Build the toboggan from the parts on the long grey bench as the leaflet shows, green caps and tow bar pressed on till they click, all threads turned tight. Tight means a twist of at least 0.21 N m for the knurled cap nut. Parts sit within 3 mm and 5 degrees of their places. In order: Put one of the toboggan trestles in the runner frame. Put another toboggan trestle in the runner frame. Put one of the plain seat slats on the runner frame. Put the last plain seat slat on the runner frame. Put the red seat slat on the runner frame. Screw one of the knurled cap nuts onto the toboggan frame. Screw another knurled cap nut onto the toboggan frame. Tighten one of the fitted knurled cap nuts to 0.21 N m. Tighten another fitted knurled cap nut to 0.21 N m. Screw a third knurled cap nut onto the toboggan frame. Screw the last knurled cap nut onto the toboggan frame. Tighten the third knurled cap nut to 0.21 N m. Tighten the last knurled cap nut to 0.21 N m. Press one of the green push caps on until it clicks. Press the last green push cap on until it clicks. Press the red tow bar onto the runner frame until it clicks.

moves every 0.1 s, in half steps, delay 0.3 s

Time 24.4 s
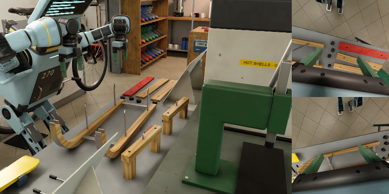C522 R413594549500600500537501593110e363553492 L461603636500600500536500593110e453559711

hold
R500494500e510516497 L500494500e505510497
R498478501e525532494 L500478500e512522493
R500460500499500498500e534534498 L499460498499500498500e513520490
R500448500e535526504 L500448500e511512487
R498450501e530514507 L498450501e508502486
R500462500e519502507 L500460500e501492490
R500468500e512496509 L500466500e500492488
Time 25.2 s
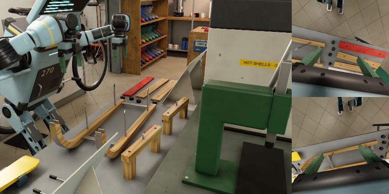C522 R413588549501600499537501593110e367558492 L461596636501600499536500593110e455562710

R502468499e503484510 L499468498e497494488
R502480499501500502500e493478504 L501482497e495502489
R502498499 L502500499501500502500e499516491
Le501518495
hold
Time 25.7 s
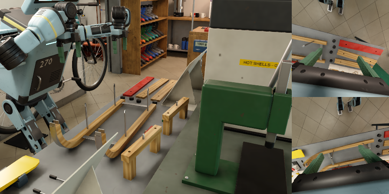C522 R413577549501600499537501593110e372558494 L461585636501600499536500593110e455561706

L500494500
hold
R500502496500502500500 L501500497500498500460
R500510481500506500500e482498490 L506504491500492500460
R501520462500514500500e459488478 L510508485500484500460e502488492
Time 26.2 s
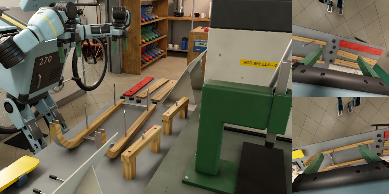C522 R413578549500600500537500593110e371557494 L461586636500600500536500593110e455563705

R500530442500522500500e437480470 L513514476500476500468e501476490
R500538427500528500500e425478468 L517516471500468500500e502474485
R501546417500532500500e425488473 L522520468500464500500e503478482
R501548413501534497500e434508477 L521522466500464500500e503478477
R501546413501534497500e442522481 L521520466500464500500e503480475
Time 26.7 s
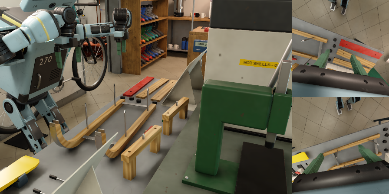C522 R413582541499600499546501589110e363555490 L463588633500600500525500597066e455561703

R500546416500532500500e454524486 L521522466500464500500e505496474
R500538427500526500500 L523520465499464498500e506504471
R501532441500522500500 L523522465499462498500e505504466
R500522458499516498500 L521520466500462500500
R501514474499510498500 L521522466500464500500
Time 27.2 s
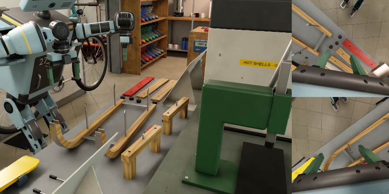C522 R413596516500600500573500569110e346557484 L470594623499600500488500599063e457557697

R502508487500506500500 L521524466500464500500
L521522466499464498500
L522520468499464498500
R498498501 L521520466500464500500
L521522466500464500500
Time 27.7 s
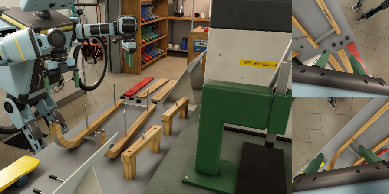C522 R413600508500600500580500560110e341559483 L476600613499600500454500589063e458559687

L521522466500464500500
L521522466499464498500
L521520466499466498500
L519518470500468500500e495500465
L514514477500474500500
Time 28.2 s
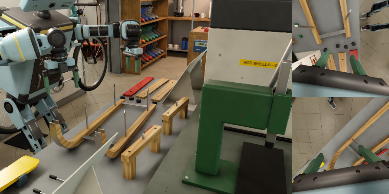C522 R413600508500600500580500560110e341559483 L481606605499600500429499571063e458561677

L511510484499482498500
L507506489499488498500
L504504495
L501502497
hold
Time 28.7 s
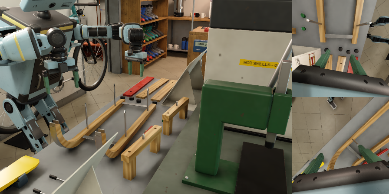C522 R413600508500600500580500560110e341559483 L486610597500600500413500548063e457562668

hold
B501499500
B507497500
B517492499
B528487499
B538483498
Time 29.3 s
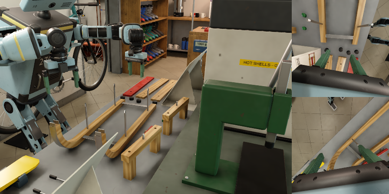C522 R413600508500600500580500560110e341559483 L486611597500600500412500547063e457562667

B547479498
B553476498
B556474498
B559473497
B559473497
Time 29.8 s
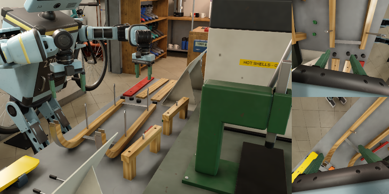C522 R422600497500600500580500560110e353559470 L496611586500600499412500548063e470562654

B557474498
B552476498
B547478498
B539482498
B529486499
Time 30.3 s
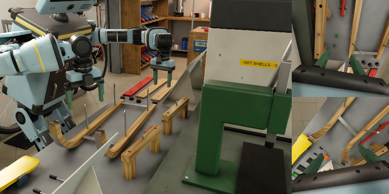C522 R445600471500600500581500559110e375559445 L520611559500600500413500549063e494562628

B520491499
L496496505 B509496500
hold
hold
hold
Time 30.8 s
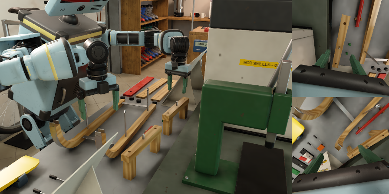C522 R461601452500600501581500559110e389559429 L537611540500600500413500549063e508562611

hold
hold
hold
hold
L498510497
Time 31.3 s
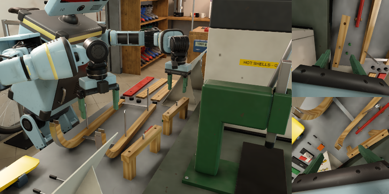C522 R461600453500600500581500559110e389559429 L536611540500600500413500549063e508562611

L497522495
L498526497
L499520498
L500512500
hold
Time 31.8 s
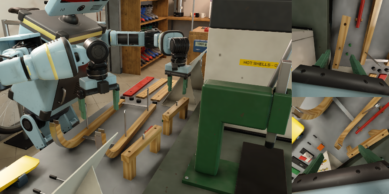C522 R461600452500600500581500559110e389559429 L536613540500600500413500549063e508564611

hold
hold
hold
L501516502500498500500
L503534501
L504548502502498499500
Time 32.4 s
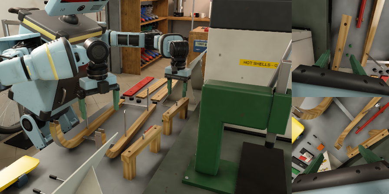C522 R461600452500600500581500559110e389559429 L536616539500600500413500549063e509565611

L504550500
L503552501500498500500
L500546500
L500540500
L500530500e499508498
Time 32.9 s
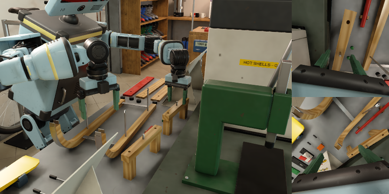C522 R461600452500600500581500559110e389559429 L537626540500600500412500548063e508570610

L500518500
hold
hold
hold
hold
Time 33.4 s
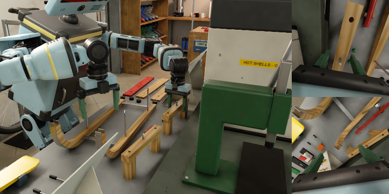C522 R461600452500600500581500559110e389559429 L537634540500600500412500547063e508574610

L500500500500500500460
L500500500500500500460
L500500500500500500460
L500500500500500500460
L500500500500500500468
hold
L500488500
L500468500
